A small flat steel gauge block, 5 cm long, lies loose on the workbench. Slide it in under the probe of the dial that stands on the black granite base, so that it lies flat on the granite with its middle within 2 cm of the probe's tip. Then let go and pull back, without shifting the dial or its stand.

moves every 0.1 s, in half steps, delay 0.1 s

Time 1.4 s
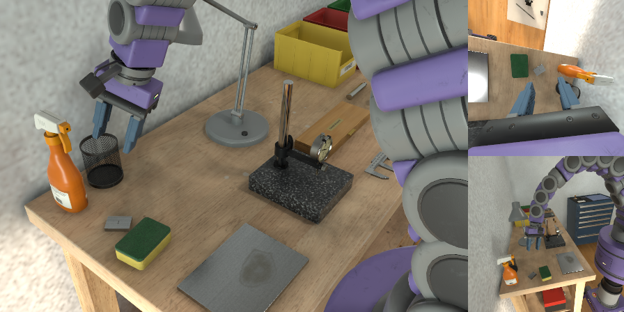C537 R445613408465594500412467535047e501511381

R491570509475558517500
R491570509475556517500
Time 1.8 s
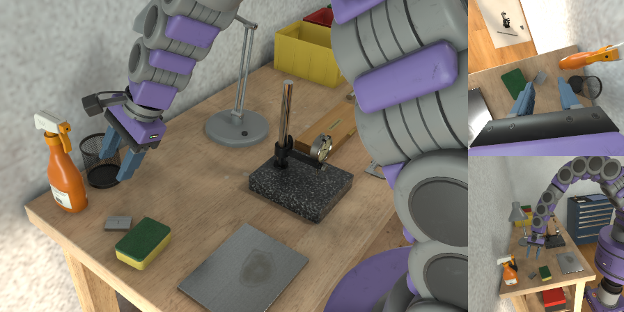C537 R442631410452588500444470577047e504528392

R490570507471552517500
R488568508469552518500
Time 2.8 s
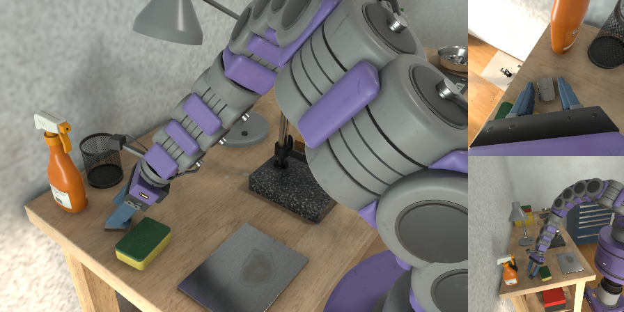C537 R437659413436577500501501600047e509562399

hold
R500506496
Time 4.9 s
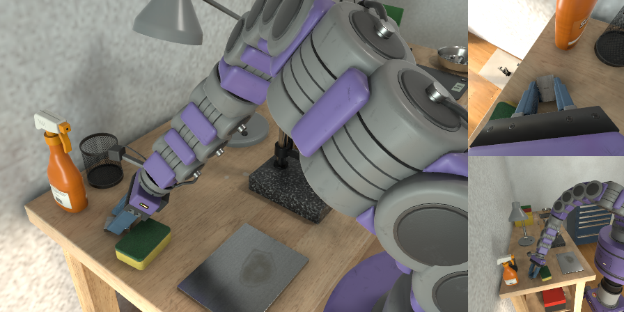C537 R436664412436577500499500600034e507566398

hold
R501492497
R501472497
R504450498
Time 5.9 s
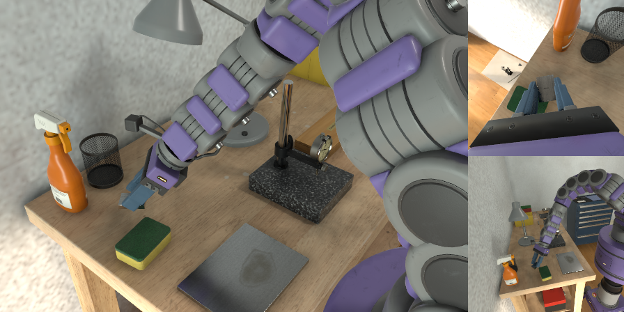C537 R449647411436576501500498600034e525550402

R611496497
R611498497
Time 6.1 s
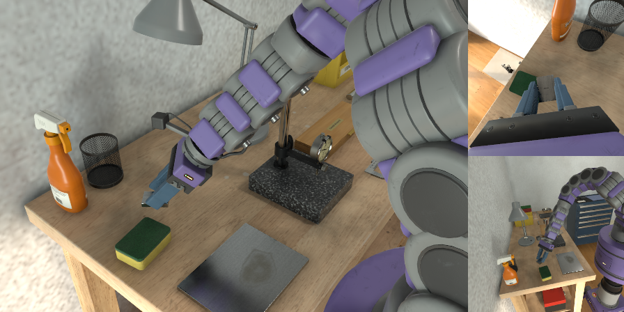C537 R463645411435576501500499600034e543550403

R611498497
R610498495
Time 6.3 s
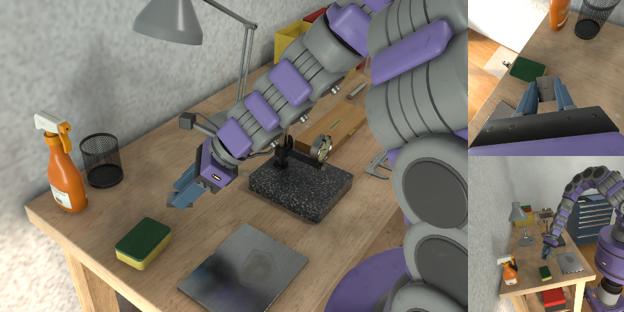C537 R475645410435576501500499600034e554549403

R608498496
R609498498497500499500
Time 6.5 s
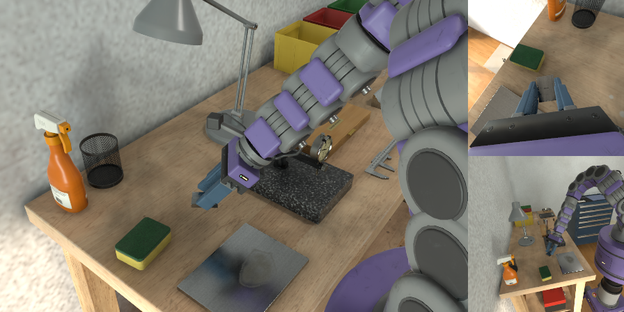C537 R484645410435576501500499600034e560549403

R607498499497510499500
R608498500497520499500
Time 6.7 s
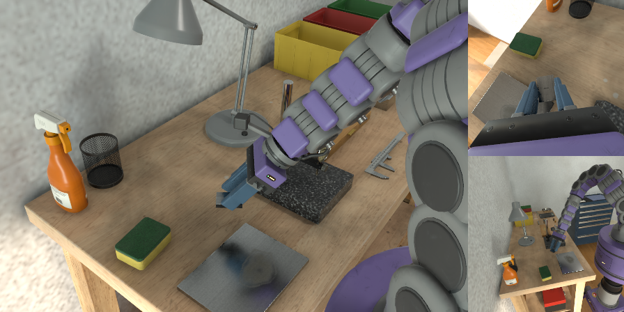C537 R496645410435576501500499600034e570548401

R608498500497526499500
R610500504499528498500
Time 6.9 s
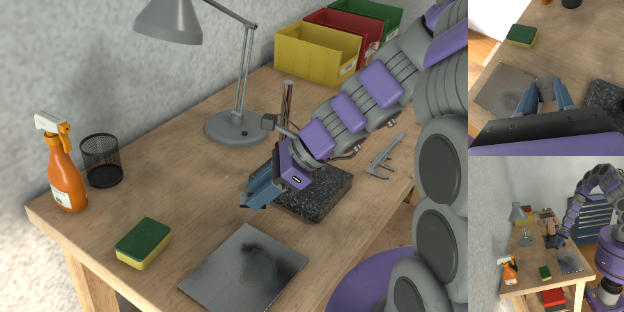C537 R507645410436576506508499600034e581549397

R608502505499526498500
R609502507498526501500
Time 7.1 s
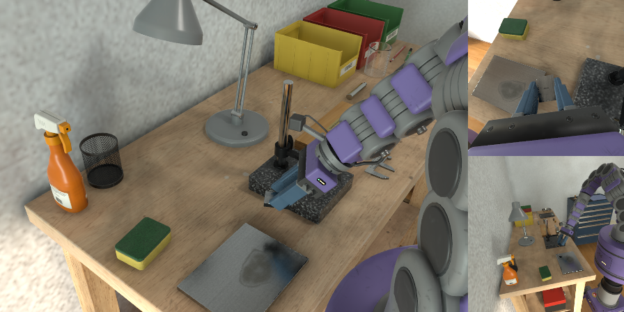C537 R519645411437576513518499598034e593549392

R609502511498528501500
R610502513500528500500
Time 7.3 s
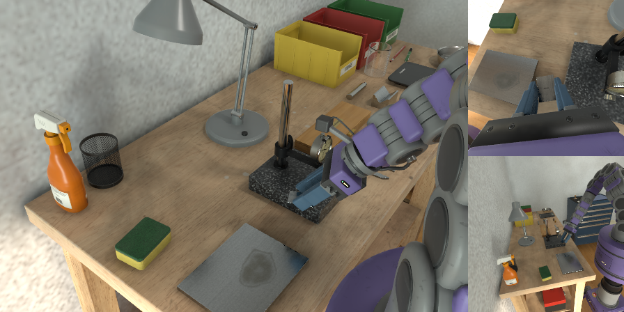C537 R533646412438576520530500595034e607550383

R608504521500526500500
R601506529500526500500
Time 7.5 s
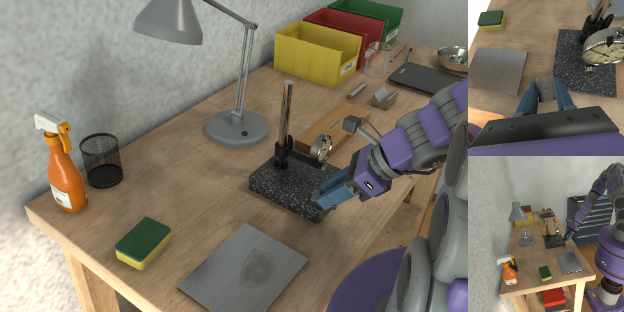C537 R542646413440576525537499593034e611550380

R568512548499524498500
R527516560499520498500
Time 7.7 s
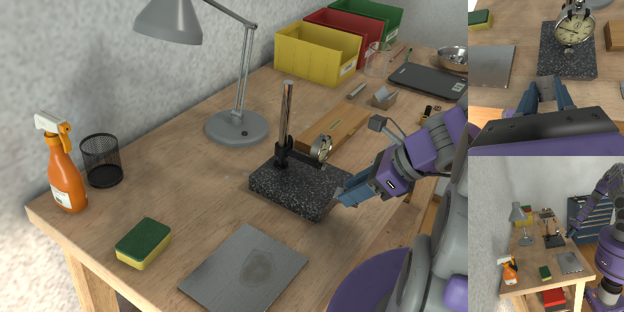C537 R555648418443576531548500588034e617551377

R488514556
R467508537
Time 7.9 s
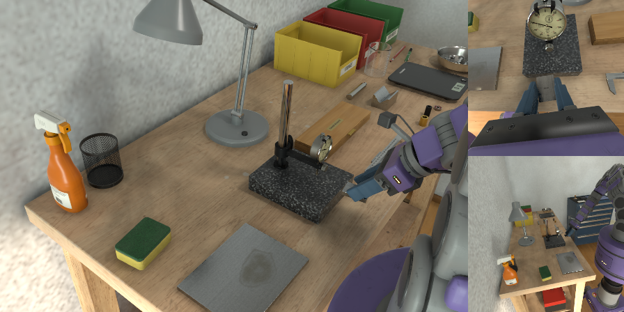C537 R557649423445577533552500585034e616552379

R472502516503502501500
hold
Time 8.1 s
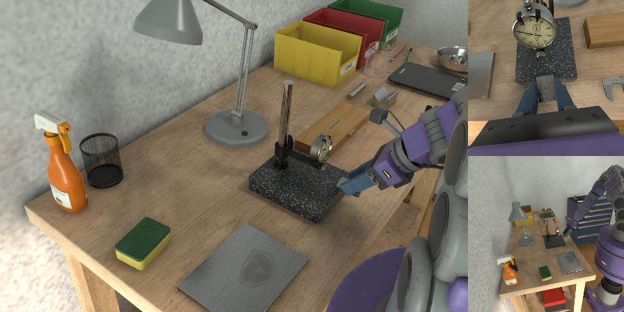C537 R554650428446577534553500585034e613553383

hold
hold
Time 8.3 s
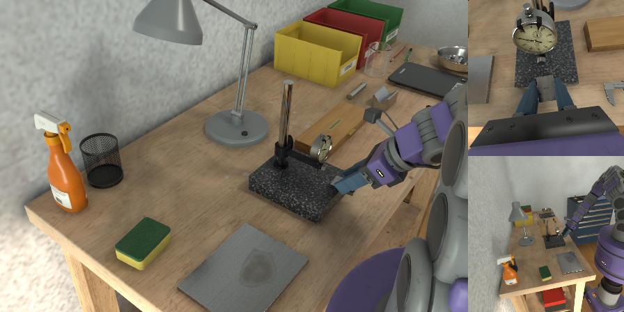C537 R553651429446576535554499584034e613554383

hold
hold
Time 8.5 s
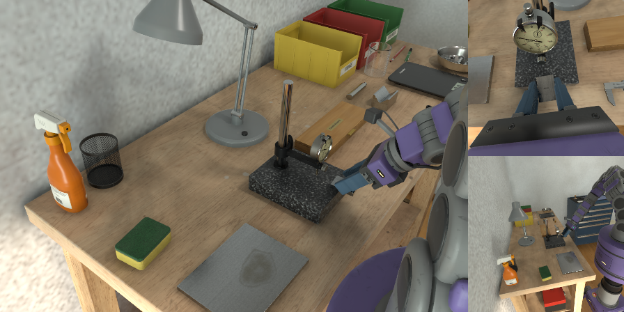C537 R553651428446576535554500584034e613554383

R498498496
hold
R499498498
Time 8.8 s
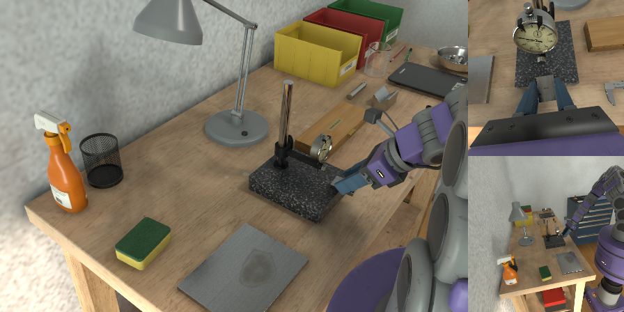C537 R552651428446576535554500584034e613554383

hold
hold
hold
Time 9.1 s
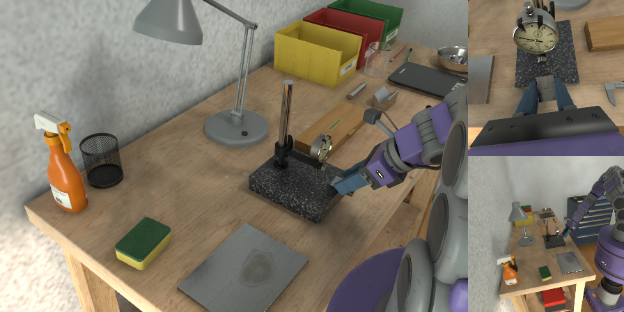C537 R552651429446576535554500584034e613554383

R489506506
R480512513
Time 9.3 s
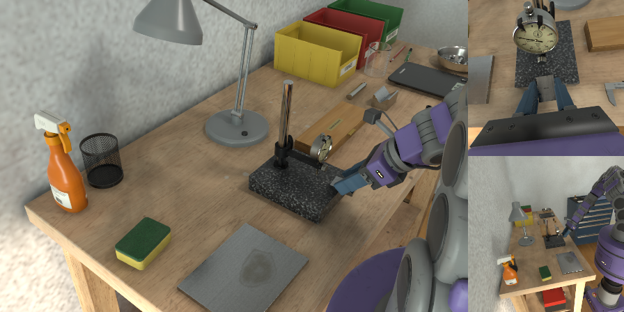C537 R552652429446576535554500584034e612555384

R478512514
R481506512
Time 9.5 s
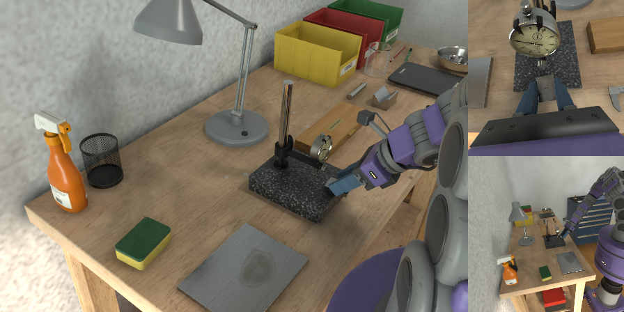C537 R549653430446576535554500584034e611556385

R478500514
R472498516
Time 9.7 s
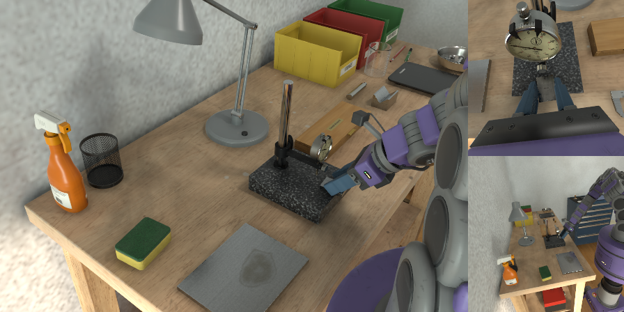C537 R547654432446576535554500584034e609558386

R472496515
R472496512500500500500
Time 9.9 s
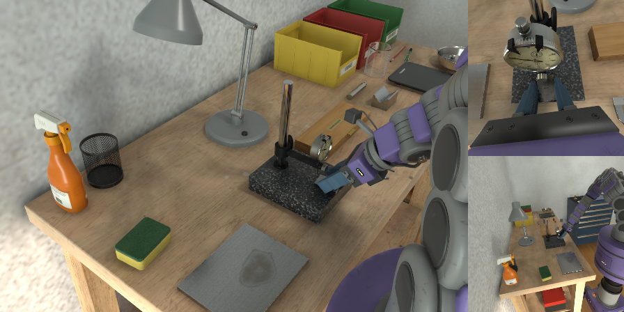C537 R545654434446577535554500584034e606558389

R478496509
R485496506
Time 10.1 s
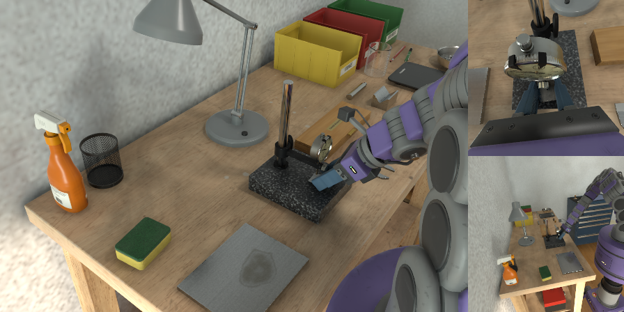C537 R541654436446577534554500584034e603558391

R494496501
R497496499
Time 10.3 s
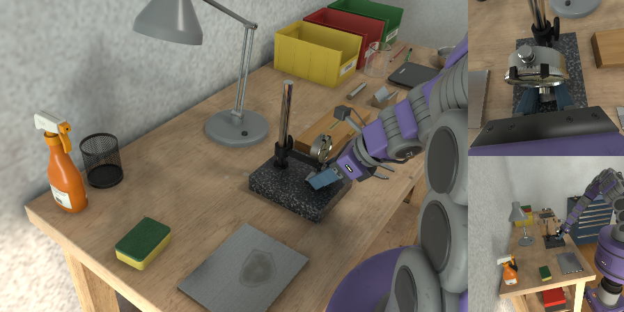C537 R540654437446577535554500584034e602558392

hold
hold
R501498497500500500517
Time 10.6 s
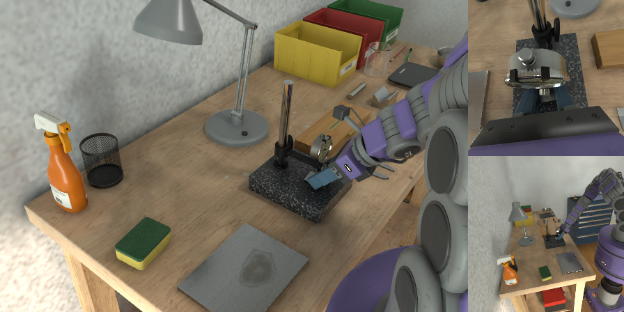C537 R540654437446577535554500584034e602558392

hold
hold
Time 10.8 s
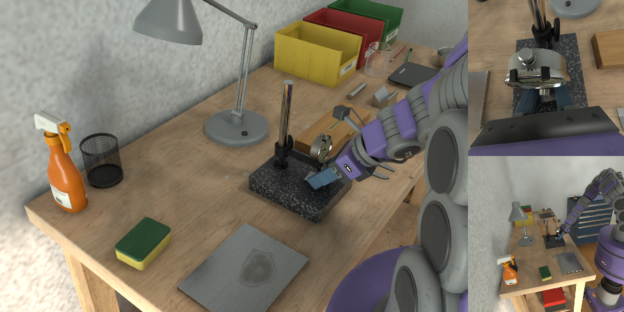C537 R540654437446577535554500584038e602558392

hold
R503496496
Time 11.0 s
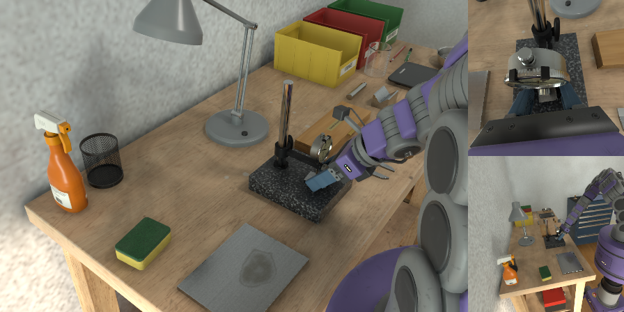C537 R540654437446577534554500584051e602558392

R514490488
R527480482
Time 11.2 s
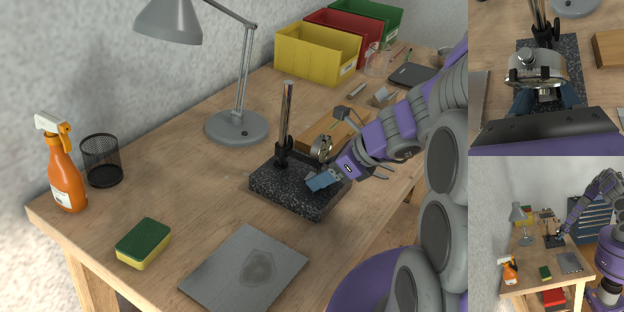C537 R541654436446577534554500584051e603557391

R538468474
R543458469
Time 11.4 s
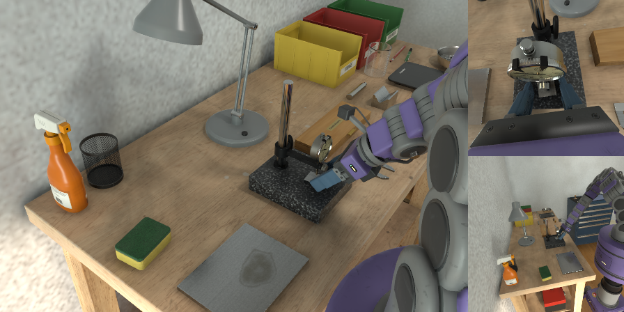C537 R544652434446577535554500584051e606554388

R551446467
R553438468
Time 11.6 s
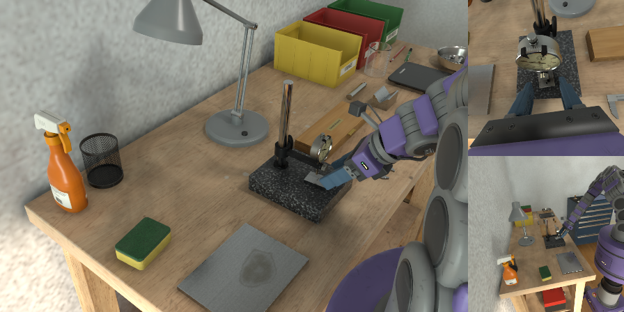C537 R547648432446577535554500584051e608552386

R551432467
R544432468
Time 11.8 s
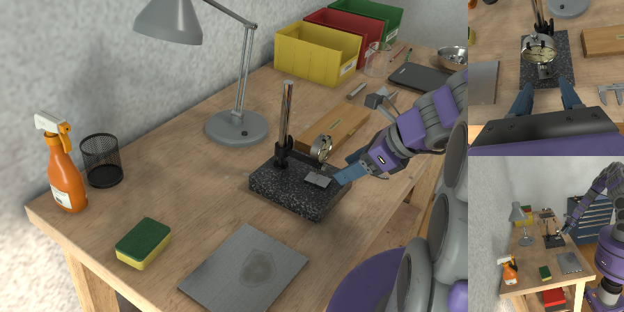C537 R553642429446577535554499584051e611544381

R538438474
R530450480
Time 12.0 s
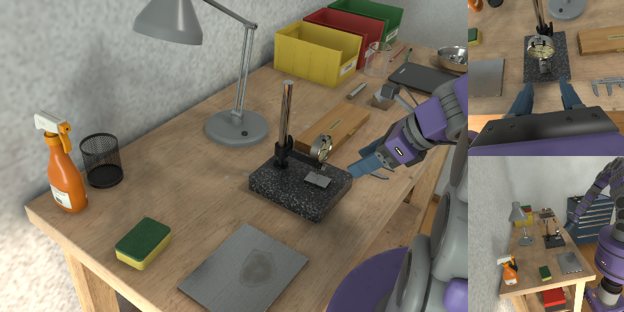C537 R558635425446577535554499584051e612536377

R517472489
R505488497
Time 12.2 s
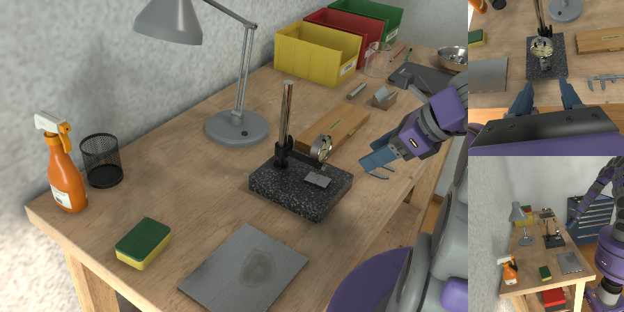C537 R562629423446577535554500584051e612530373

hold
hold
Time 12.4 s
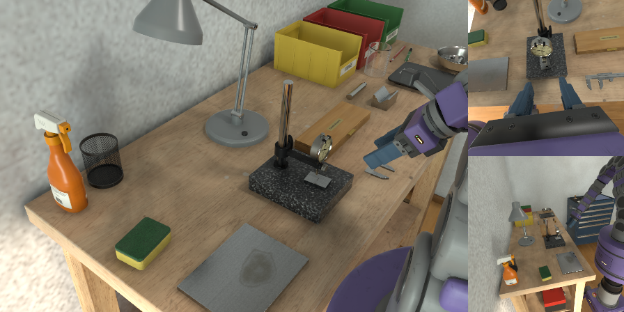C537 R562628422446577535554500584051e612529373

hold
hold
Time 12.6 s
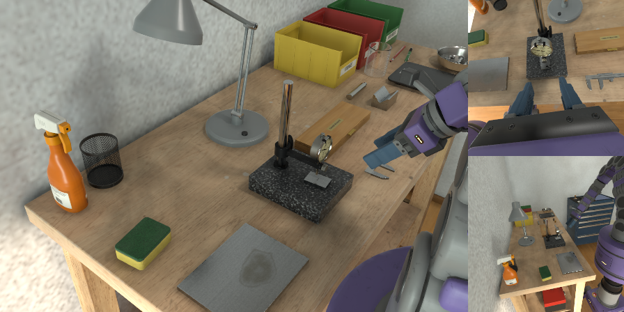C537 R562628422446577535554500584051e612529373

hold
hold
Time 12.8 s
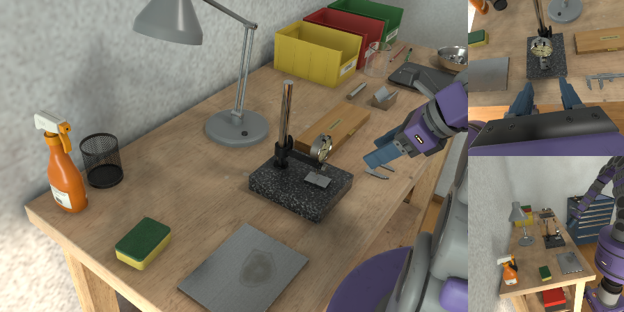C537 R562628422446577534554500584051e612529373

hold
hold
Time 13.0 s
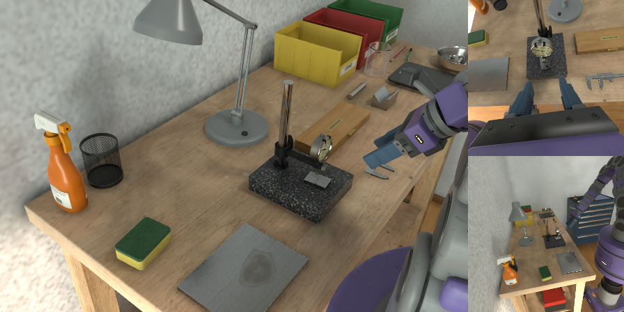C537 R562628422446577534554500584051e612529373

hold
hold
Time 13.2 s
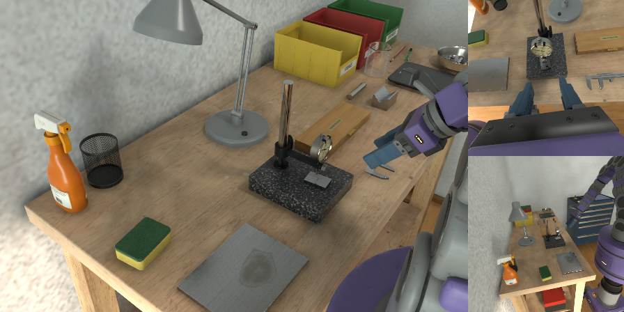C537 R562628422446577534554500584051e612529373

done
